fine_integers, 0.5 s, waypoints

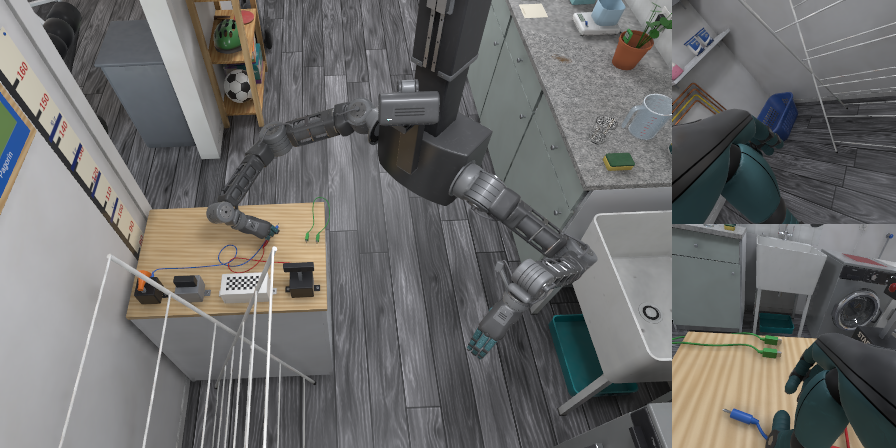R 478 -320 67, -35 -14 -93, -36 93 0, 11, tips 17 28 107, 17 66 108, 7 43 74, -10 40 66. L 385 492 285, 0 0 -100, -100 0 0, 96, tips 15 12 123, 21 -106 124, 4 -106 125, -13 -107 122. Base. Camera 975 535 1524, -39 -39 -83, -68 73 -2
47835,-31956,6653,5035,-27124,979,1103,1738,2835,10655,1749,6562,10765,664,4315,7368,-1008,4028,6594,38473,49223,28535,22203,-22226,9,9600,1502,1196,12309,2111,-10565,12424,400,-10618,12530,-1256,-10691,12154,0,0,0

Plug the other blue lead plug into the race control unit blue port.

43713,-33267,966,5158,-27104,1019,1099,1747,2805,10613,1783,6620,10744,663,4361,7338,-1006,4011,6577,38468,49237,28543,22204,-22227,5,9600,1499,1194,12310,2112,-10562,12425,400,-10616,12531,-1257,-10692,12153,-6,1,-1
